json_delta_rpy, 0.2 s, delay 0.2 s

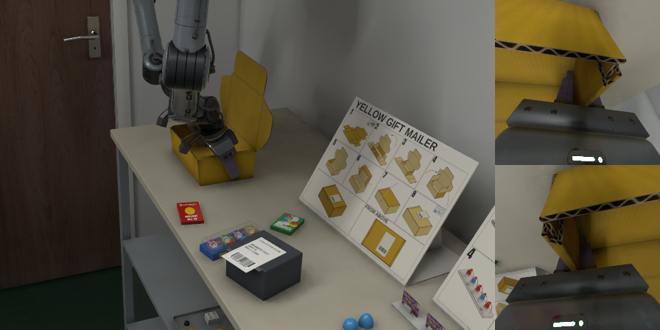R 196 -73 28, 42 0 -91, -1 100 0, 12. L 192 159 26, 41 11 -90, -3 99 10, 19. Base. Camera -462 -1616 863, 37 82 -44, 92 -40 4

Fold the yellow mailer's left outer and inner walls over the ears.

{"right": {"grip": 0.07}, "left": {"position": {"x": 1.0, "y": 0.8, "z": -3.9}, "grip": 0.19}}
